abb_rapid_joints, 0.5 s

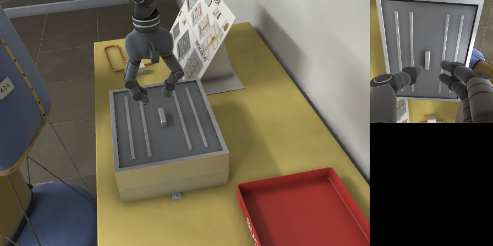R joints 143 31 -117 118 -73 40 -25, 615 -127 1023, 0 0 -100, -96 -28 0, 34, tips 0 -29 177, 15 27 178, -15 27 178. Torso joints 443. Camera 795 -887 1580, -11 75 -65, 99 10 -5
MoveAbsJ [143.1,31.4,-117.1,117.8,-72.7,40.3,-24.8], vmax, fine, tool0;
g_MoveTo 33.6;
Set_thumb [0.0,-28.8,176.6];
Set_index [15.2,27.3,178.1];
Set_middle [-15.2,27.3,178.1];
Set_torso [442.9];

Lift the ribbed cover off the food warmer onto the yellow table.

MoveAbsJ [139.4,31.2,-117.5,118.4,-71.1,36.3,-23.5], vmax, fine, tool0;
g_MoveTo 33.9;
Set_thumb [0.0,-28.9,176.9];
Set_index [15.2,27.9,178.4];
Set_middle [-15.2,27.9,178.4];
